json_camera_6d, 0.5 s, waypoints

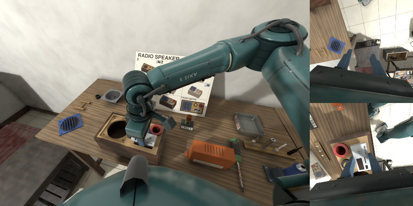R -36 115 407, 1 71 70, -29 68 -68, 39. L -474 64 299, 0 71 71, -65 53 -54, 52. Base. Head -7 45. Camera 1320, 0 -71 -71
{"right": {"position": [-0.036, 0.115, 0.407], "rotation": [0.958, 0.191, -0.213, -0.286, 0.677, -0.678], "gripper": 0.039}, "left": {"position": [-0.474, 0.064, 0.299], "rotation": [0.757, 0.461, -0.463, -0.653, 0.534, -0.537], "gripper": 0.052}, "base": [0.000, 0.000, 0.000], "head": [-0.118, 0.783]}

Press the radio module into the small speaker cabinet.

{"right": {"position": [-0.038, 0.122, 0.414], "rotation": [0.958, 0.191, -0.213, -0.286, 0.677, -0.678], "gripper": 0.000}, "left": {"position": [-0.474, 0.064, 0.299], "rotation": [0.757, 0.461, -0.463, -0.653, 0.534, -0.537], "gripper": 0.052}, "base": [0.000, 0.000, 0.000], "head": [-0.117, 0.782]}
